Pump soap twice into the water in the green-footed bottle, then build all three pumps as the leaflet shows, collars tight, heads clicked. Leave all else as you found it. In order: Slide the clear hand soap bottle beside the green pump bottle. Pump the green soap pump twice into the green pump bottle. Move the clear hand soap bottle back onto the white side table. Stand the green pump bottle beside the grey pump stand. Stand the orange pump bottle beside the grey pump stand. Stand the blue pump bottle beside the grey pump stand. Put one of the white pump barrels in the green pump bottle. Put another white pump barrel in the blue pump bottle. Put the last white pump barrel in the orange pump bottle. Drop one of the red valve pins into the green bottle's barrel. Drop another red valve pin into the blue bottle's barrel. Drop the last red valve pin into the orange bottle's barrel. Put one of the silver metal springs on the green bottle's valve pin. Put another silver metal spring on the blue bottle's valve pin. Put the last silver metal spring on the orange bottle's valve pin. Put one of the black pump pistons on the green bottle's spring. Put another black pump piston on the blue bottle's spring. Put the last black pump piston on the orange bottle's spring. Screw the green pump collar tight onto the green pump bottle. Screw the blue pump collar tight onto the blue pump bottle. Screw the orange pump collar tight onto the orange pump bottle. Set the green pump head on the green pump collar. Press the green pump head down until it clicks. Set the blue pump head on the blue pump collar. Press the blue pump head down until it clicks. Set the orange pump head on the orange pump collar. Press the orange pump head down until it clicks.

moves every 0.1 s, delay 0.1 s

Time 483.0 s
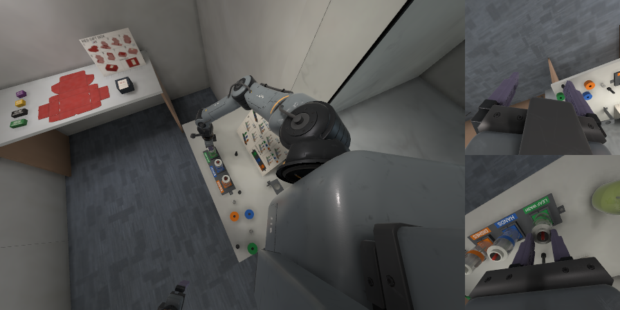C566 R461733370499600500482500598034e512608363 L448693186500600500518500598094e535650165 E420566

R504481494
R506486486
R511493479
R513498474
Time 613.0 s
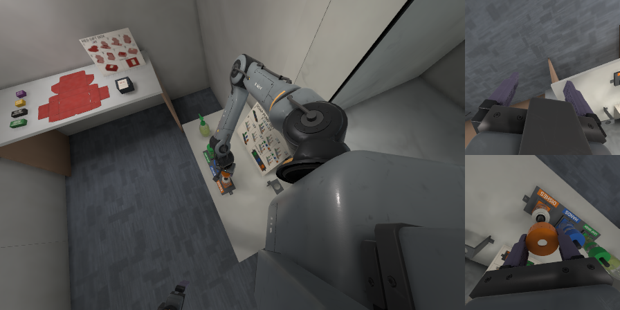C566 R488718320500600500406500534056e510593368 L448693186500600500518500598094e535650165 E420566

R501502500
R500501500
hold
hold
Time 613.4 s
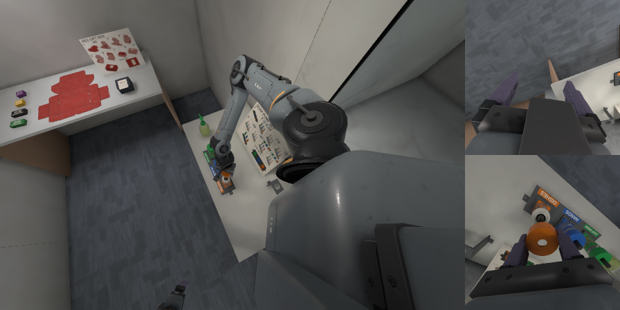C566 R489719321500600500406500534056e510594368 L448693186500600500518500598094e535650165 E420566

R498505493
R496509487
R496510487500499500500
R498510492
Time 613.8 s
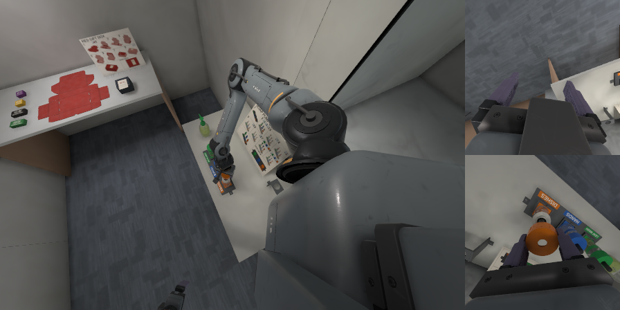C566 R488721318500600500406500534056e507596366 L448693186500600500518500598094e535650165 E420566

R499512497
R499515499
R500517500
R500516500499500500500
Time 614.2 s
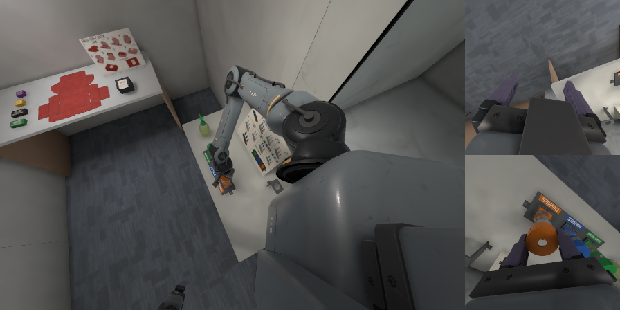C566 R487728316500600500406500533056e504601363 L448693186500600500518500598094e535650165 E420566

R501512501493500502500
R502507502487500505500
R502504503487500505500
R501504502490500504500
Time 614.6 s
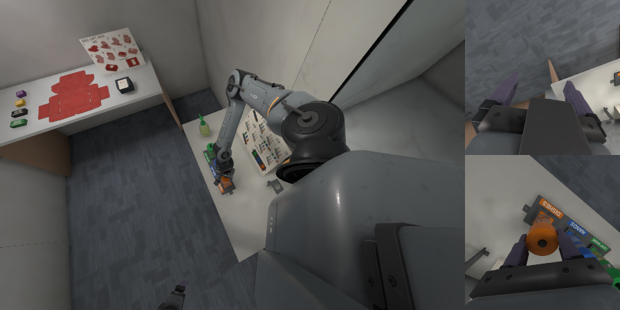C566 R487733316497599490406500533056e508602364 L448693186500600500518500598094e535650165 E420566

R498503498494500503500
R499501497
R499501497500500500500
R499502498502500499500
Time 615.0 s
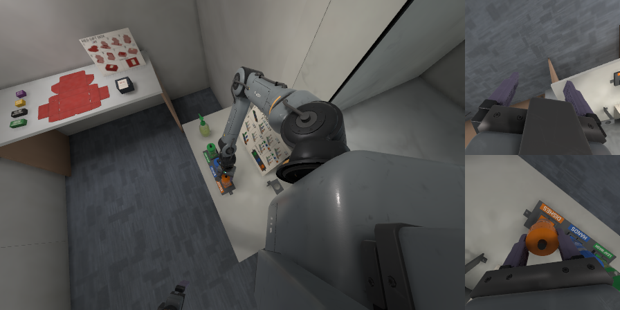C566 R487734316493598481406499533056e511601366 L448693186500600500518500598094e535650165 E420566

R500502500505500498500
R500502500509500497500
R500503499511500496500
R500503499511500496500
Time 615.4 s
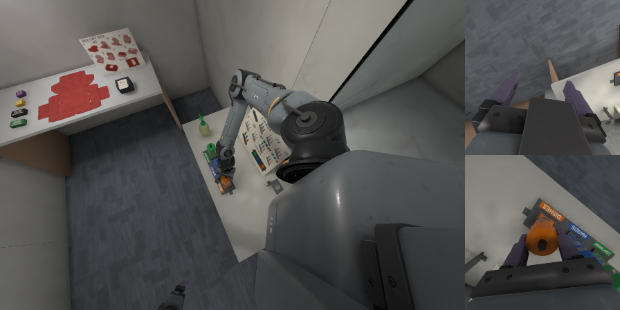C566 R487735316495599488406500533056e508603364 L448693186500600500518500598094e535650165 E420566

R500501500507500497500
hold
hold
hold
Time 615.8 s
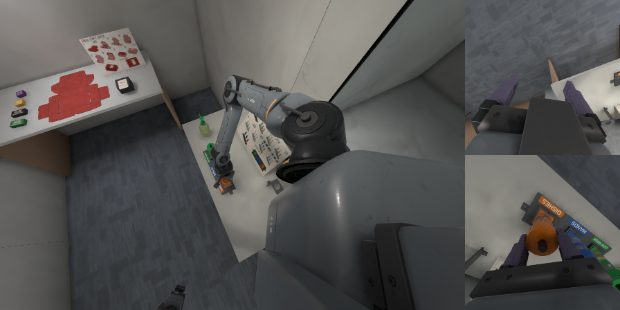C566 R487735316500600499406500533056e504605361 L448693186500600500518500598094e535650165 E420566

R500503500501500500500
R500505501502504500500
R500504500501522500500
R501502500500540500500
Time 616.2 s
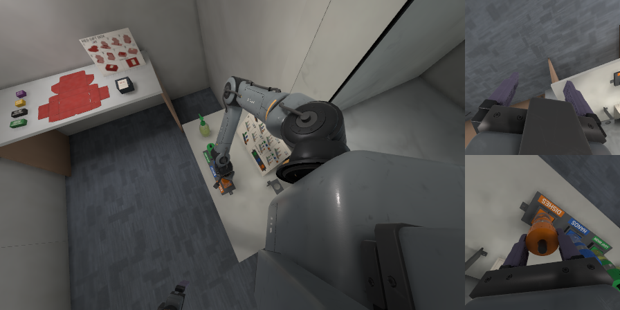C566 R487736316500600500406500535056e503606360 L448693186500600500518500598094e535650165 E420566

R501502500500548500500
R501502500500550500500e512506501
R501502499500551500500
R501502499500551500500
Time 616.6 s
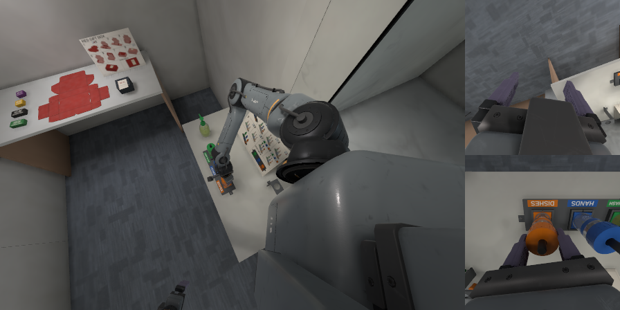C566 R487737316500600500458500591056e510610361 L448693186500600500518500598094e535650165 E420566

R501502499500551500500
R501502499500550500500
R500502499500550500500
R500502499500551500500
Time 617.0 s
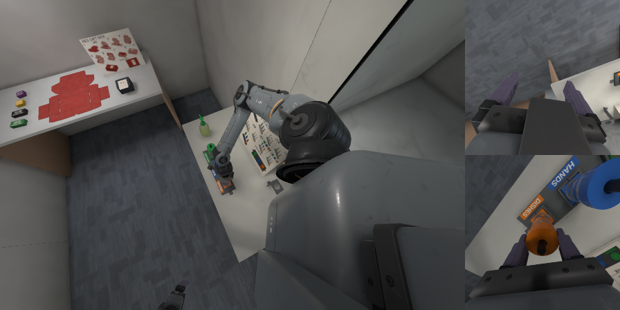C566 R487737315500600500523500597056e515612361 L448693186500600500518500598094e535650165 E420566

R500502499500551500500e509506499
R500502499500551500500
R500502499500550500500
R500502499500550500500
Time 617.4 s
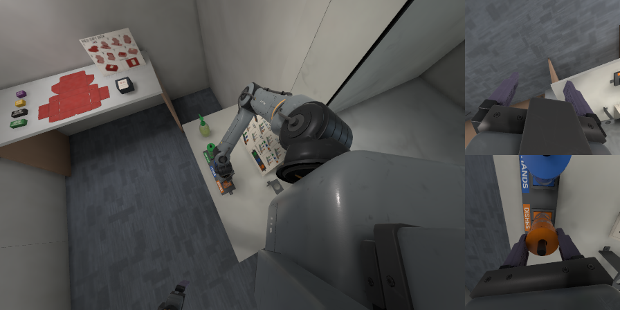C566 R487737315500600500585500553056e519615360 L448693186500600500518500598094e535650165 E420566

R500502499500551500500
R500502500500551500500
R500502500500551500500e509505498
R500502500500551500500
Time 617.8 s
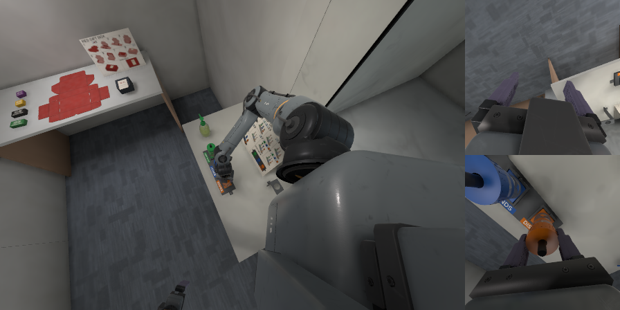C566 R487737315500600500595500470056e526618359 L448693186500600500518500598094e535650165 E420566

R500502500500550500500
R500502500500550500500
R500502500500551500500
R500502500500551500500
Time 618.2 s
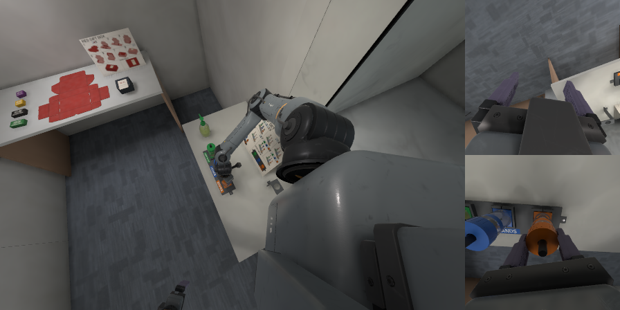C566 R487737315500600500556500417056e530620358 L448693186500600500518500598094e535650165 E420566

R500502500500550500500
R500502500500550500500e510506495
R500502500500551500500
R500502500500547500511
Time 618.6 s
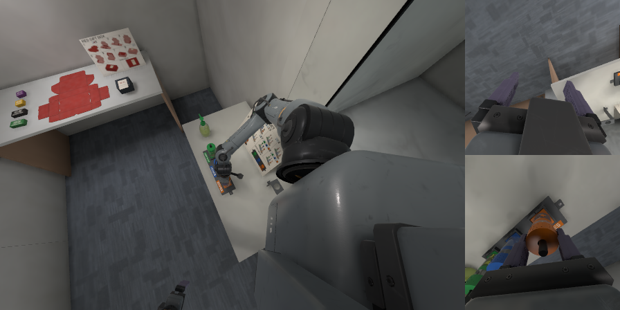C566 R487737316500600500483500401056e535623356 L448693186500600500518500598094e535650165 E420566

R500502500500529500500
R500501500500511500500
hold
hold
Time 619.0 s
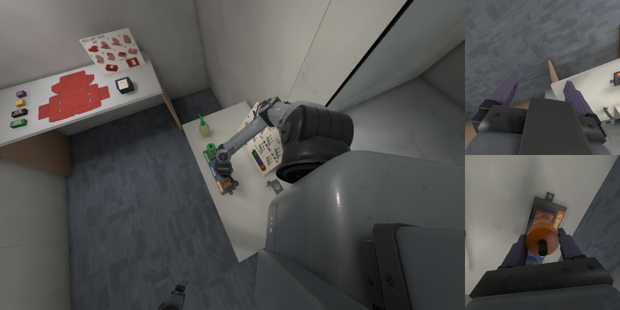C566 R487738316500600500441500419067e538626354 L448693186500600500518500598094e535650165 E420566

hold
hold
hold
R500500500500478500500
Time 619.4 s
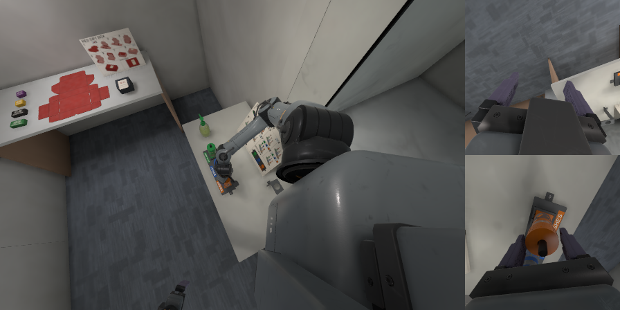C566 R487738316500600500441500419067e538626354 L448693186500600500518500598094e535650165 E420566

R500500499500457500500
R499500500500451500500
R500500500500450500500e486492507
R500500500500450500500
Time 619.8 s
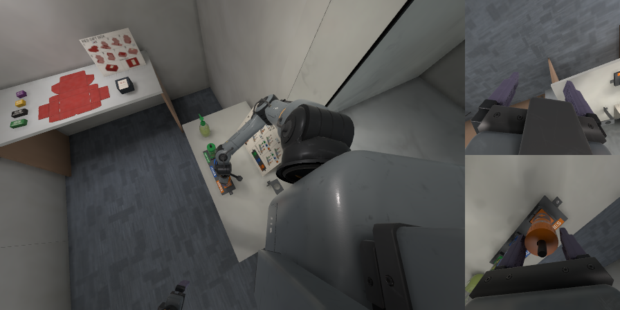C566 R487738315500600500489500401067e535624356 L448693186500600500518500598094e535650165 E420566

R500500499500450500500
R501500499500450500500
R501500500500450500500
R500500500500450500500e486492504
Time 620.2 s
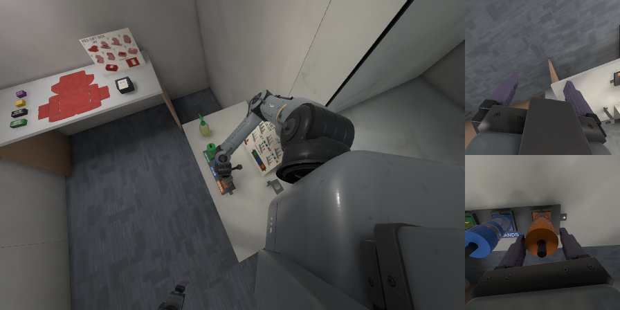C566 R487738315500600500561500421067e529621358 L448693186500600500518500598094e535650165 E420566

R500500500500450500500
R500500500500450500500
R501500500500450500500
R501500500500450500500
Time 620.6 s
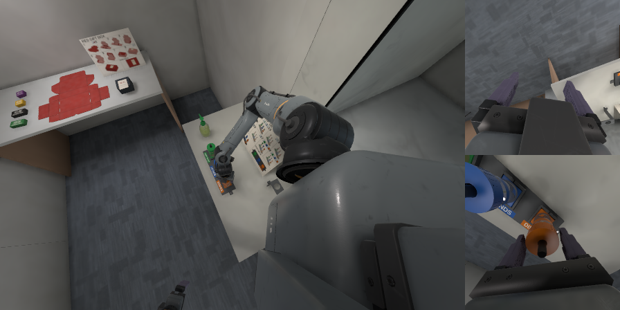C566 R487738315500600500599500486067e524617360 L448693186500600500518500598094e535650165 E420566

R501500500500450500500
R500500500500450500500
R500500500500450500500e485493501
R500500500500450500500
